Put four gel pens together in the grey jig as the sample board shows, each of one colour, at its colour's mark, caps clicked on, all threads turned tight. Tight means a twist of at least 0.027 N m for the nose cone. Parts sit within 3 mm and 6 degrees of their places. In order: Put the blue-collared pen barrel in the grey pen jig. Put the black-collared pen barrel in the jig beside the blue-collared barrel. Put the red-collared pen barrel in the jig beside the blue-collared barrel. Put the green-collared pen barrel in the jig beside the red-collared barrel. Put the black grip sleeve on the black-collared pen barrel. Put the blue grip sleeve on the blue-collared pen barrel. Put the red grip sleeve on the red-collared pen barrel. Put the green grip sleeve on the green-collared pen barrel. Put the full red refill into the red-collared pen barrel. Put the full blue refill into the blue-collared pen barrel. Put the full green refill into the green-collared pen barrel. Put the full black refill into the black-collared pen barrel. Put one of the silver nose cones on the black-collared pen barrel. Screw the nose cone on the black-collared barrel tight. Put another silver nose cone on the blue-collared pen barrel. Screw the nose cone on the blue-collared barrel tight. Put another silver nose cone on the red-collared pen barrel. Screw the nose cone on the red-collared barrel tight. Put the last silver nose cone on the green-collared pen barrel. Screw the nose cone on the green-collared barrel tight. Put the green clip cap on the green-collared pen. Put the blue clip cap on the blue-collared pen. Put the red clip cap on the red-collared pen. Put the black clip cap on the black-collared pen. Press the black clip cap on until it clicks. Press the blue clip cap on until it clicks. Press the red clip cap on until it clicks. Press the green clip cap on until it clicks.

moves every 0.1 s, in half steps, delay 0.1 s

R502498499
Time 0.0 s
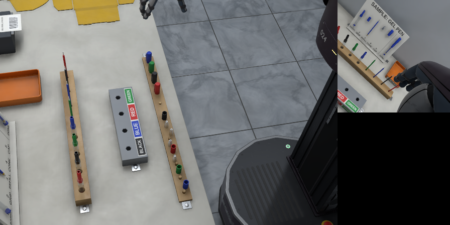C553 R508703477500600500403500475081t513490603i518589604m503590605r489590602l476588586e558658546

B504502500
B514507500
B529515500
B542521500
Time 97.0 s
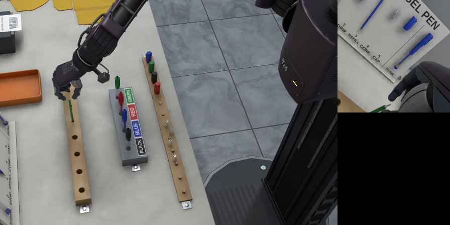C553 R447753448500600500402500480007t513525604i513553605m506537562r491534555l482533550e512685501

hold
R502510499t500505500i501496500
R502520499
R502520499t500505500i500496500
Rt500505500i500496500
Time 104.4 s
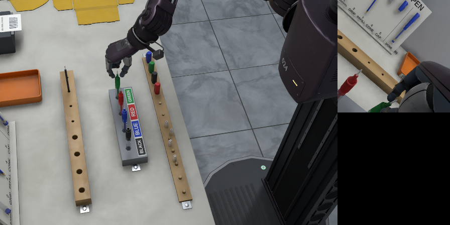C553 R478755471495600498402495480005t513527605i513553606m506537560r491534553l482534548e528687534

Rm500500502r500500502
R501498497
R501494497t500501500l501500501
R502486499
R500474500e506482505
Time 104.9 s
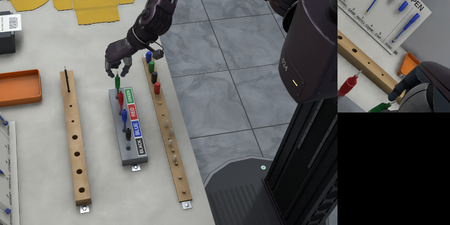C553 R478755471495600498402495480007t513525605i513553605m506537562r491534555l482534549e528687534

R493456500l500499501
R478446500
R449452503501500497500
R418466508
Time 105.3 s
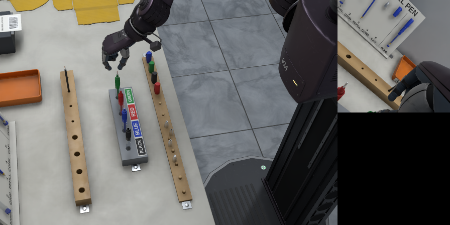C553 R475747471495600498402495480007t513525605i513553605m506537562r491534555l482533550e529683535

R397484509502500496500
R391498511502500496500e465492449
R396510511502500496500
R401518512502500496500
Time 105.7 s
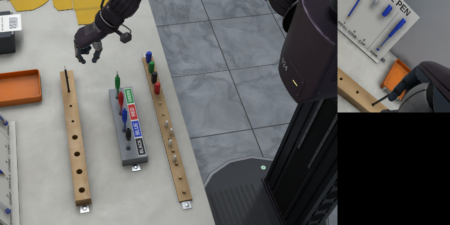C553 R456744473498600499402498480007t513525605i513553605m506537562r491534555l482533550e524680528

R425532507
R448540506
R475542502
R491532501
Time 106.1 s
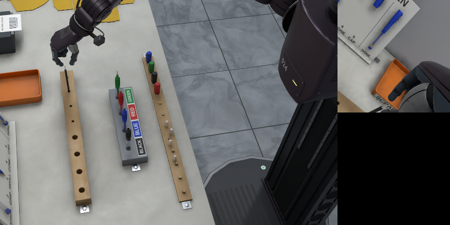C553 R442750475500600500402500480007t513525605i513553605m506537562r491534555l482533550e518684518

R500518500
hold
hold
hold
R503510498t500506499i500496500
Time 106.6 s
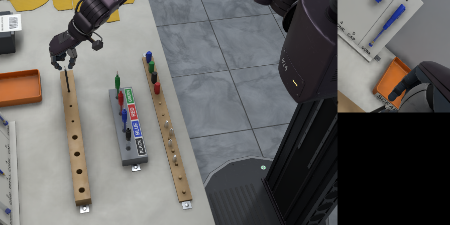C553 R441754475500600500402500480007t513525605i513553605m506537562r491534555l482533550e517687516

R502520499
R502518499t500505500i501495500
Rt500504500i501495500
Rt500503500i501495500
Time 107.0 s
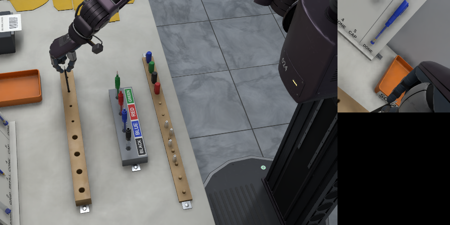C553 R441756475500600500402500480000t513531604i513549605m506537562r491534555l482533550e517689516

Rt500504500i500495500
Rt500504499i500496499l500500499
Rm500500498r500500498l501500498
R502500499m500500497
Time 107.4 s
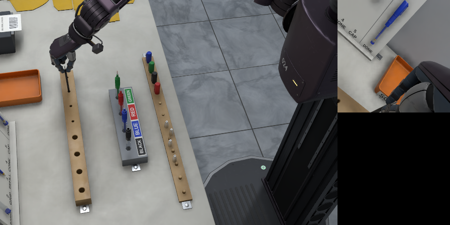C553 R441756475500600500402500480000t513532605i513547606m506537562r491534555l482533550e517689516

Rr500500498l501500498
Rm500500498r500500498
R503492498t501503499i501497499l500501499
R503480498t501502499
R503460498i500498499e501476502
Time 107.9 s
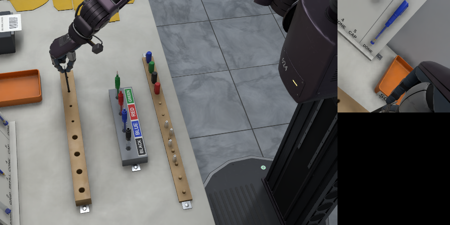C553 R441756475500600500402500480000t513532605i514547606m506537559r492534552l482533547e517689516

R506442498t500502499
R523430491
R550428481m500500501
R571434461
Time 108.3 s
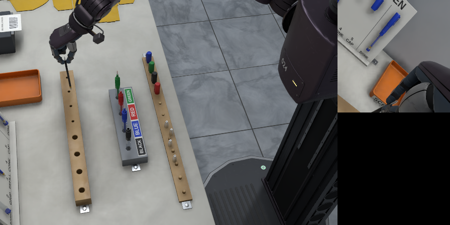C553 R444745474500600500402499480000t513532604i513547605m506537559r492534552l482534547e518683518

R575442439r500500501
R571450423e504458488
R563456411e496458469
R559458406
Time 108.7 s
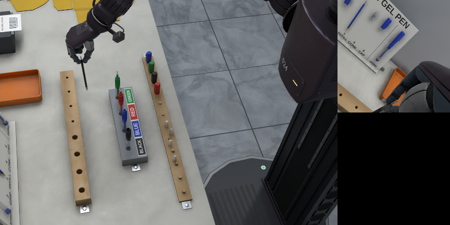C553 R457735463499600500402499480000t513532604i513547605m506537559r492534553l482534547e521675520

R556462404
R556464404
R557466403e489468437
R562470407e493466437
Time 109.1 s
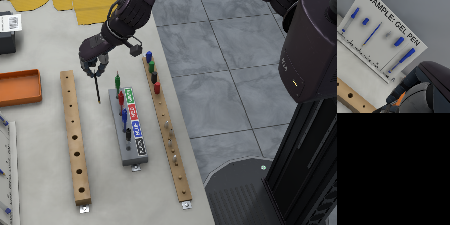C553 R467728445500600500402500480000t513532604i513547605m506537559r492534553l482534547e519669511

R568474412e496468437
R571484427e498476448
R568492447
R556504469
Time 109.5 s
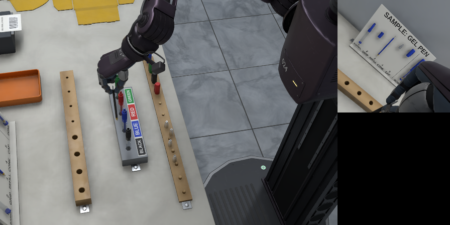C553 R480723429500600500402499480000t513532604i513547605m506537559r492534553l482534547e518663500

R541512486
R525512495
hold
R505502497
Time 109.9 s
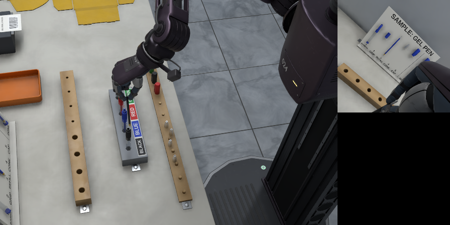C553 R487725427500600500402500480000t513532604i513547605m506537559r492534553l482534547e518662497

hold
hold
R503502498501500504500
R508504497498500508500
